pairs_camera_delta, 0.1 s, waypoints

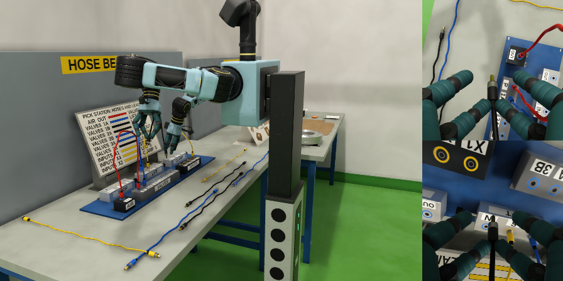R -201 39 1596, -29 92 28, -13 25 -96, 40, tips 19 -28 131, 19 28 131, -19 10 132, -19 -9 131. L -241 -24 1251, -7 99 -13, -97 -4 23, 40, tips 19 29 131, 19 -28 131, -19 -9 131, -19 10 132. Base. Camera 574, -2 -97 -25

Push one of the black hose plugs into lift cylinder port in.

R: position x=-57 y=+24 z=+22 rotation rx=+0.0 ry=+7.6 rz=+1.4 grip=+1 thumb thumb_x=+0 thumb_y=+0 thumb_z=+0 index index_x=+0 index_y=+0 index_z=+0 middle middle_x=+0 middle_y=-16 middle_z=-7 ring ring_x=+0 ring_y=+16 ring_z=-8 | L: position x=-14 y=-25 z=+1 rotation rx=-6.4 ry=-2.6 rz=+0.8 grip=-1 index index_x=+0 index_y=+0 index_z=+0 middle middle_x=+0 middle_y=+16 middle_z=-8 ring ring_x=+0 ring_y=-17 ring_z=-8 | base forward=+0 left=+1 turn_left=+0.0
